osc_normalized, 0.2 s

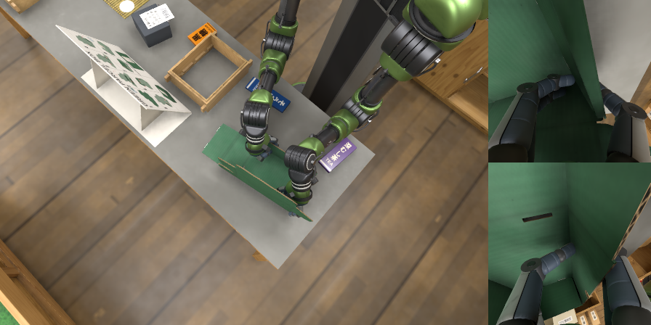R 399 164 24, -41 21 -89, -86 -42 29, 0, tips 0 1 140, 12 13 145, -12 15 146. L 459 352 34, 26 2 -97, 5 100 3, 31, tips 0 42 145, 12 -1 139, -12 -12 143. Base. Camera 727 406 1167, -19 -22 -96, -84 53 5

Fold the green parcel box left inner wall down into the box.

[0.000, -0.004, -0.010, 0.000, 0.000, 0.000, 1.00, 0.000, 0.000, 0.000, 0.000, -0.007, -0.004, 0.000, 0.000, 0.000, -0.005, 0.022, 0.004, -0.018, -0.010, 0.008, 0.44, 0.000, 0.021, -0.001, 0.000, -0.019, 0.004, 0.000, -0.022, 0.001, 0.000, 0.000, 0.000]
